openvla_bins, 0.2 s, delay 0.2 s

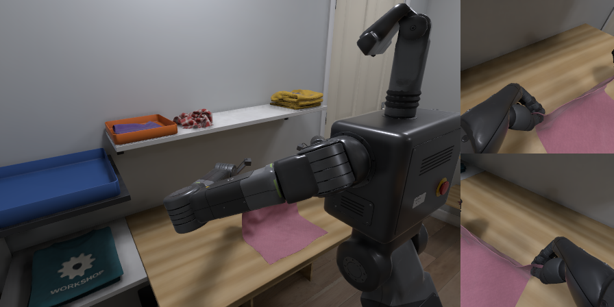R 298 153 1193, -9 99 -10, -60 2 80, 0, tips 14 40 125, 19 54 127, 4 50 126, -13 47 122, -28 48 109. L 58 214 1061, 53 81 24, 37 4 -93, 0, tips 13 -41 125, 23 -50 126, 5 -52 127, -13 -47 121, -27 -49 110. Base. Camera 1493, -5 -94 -35

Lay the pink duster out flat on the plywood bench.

122 136 141 130 127 129 0 128 128 128 128 128 128 128 128 128 128 128 128 128 128 128 122 136 142 129 127 131 0 128 128 128 128 128 128 128 128 128 128 128 128 128 128 128 128 128 128
